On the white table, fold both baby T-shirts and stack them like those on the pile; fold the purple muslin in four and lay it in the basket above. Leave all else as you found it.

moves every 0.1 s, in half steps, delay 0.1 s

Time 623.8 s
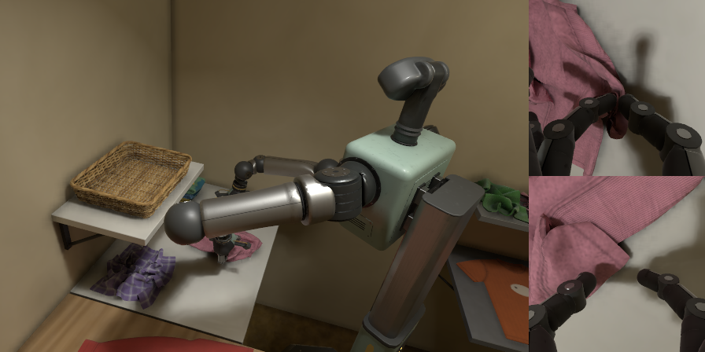C531 R496741552485599492457501590037t500472645i523603629m500526647r477599633e585663537 L498738492509593536476538410000t500510645i523421645m500493648r477417644e476628405

R497518499
R502518499500500500500
R503518498
R504516500
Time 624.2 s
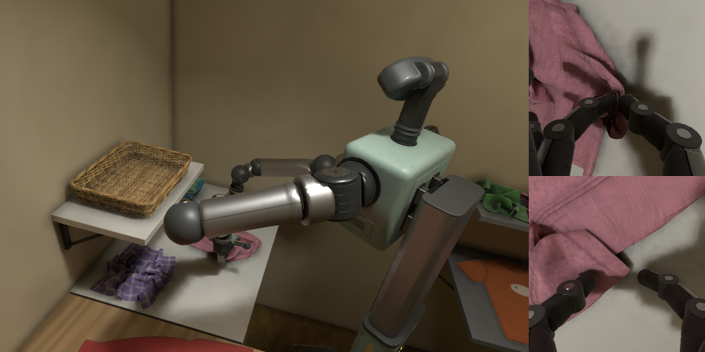C531 R494746552487599492456502590037t500471645i523603629m500527647r477599633e581659536 L497739492509593536476538410000t500510645i523421645m500493648r477417644e476628405

R504510500e487484498
hold
R506500499
hold
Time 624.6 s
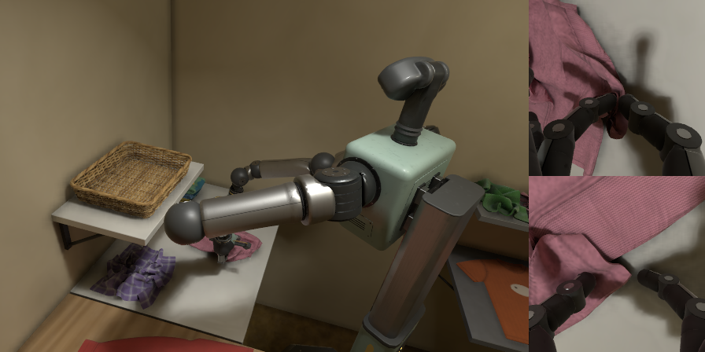C531 R494749552487599492456502590037t500471645i523603629m500527646r477599633e579657536 L498738492509593536476538410000t500510645i523421645m500493648r477417644e476628405

hold
Rt500502500m500498500
R507500496t500505500m500495500
R509500495
Rt500505500m500495500
R508500498t500505500m500495500
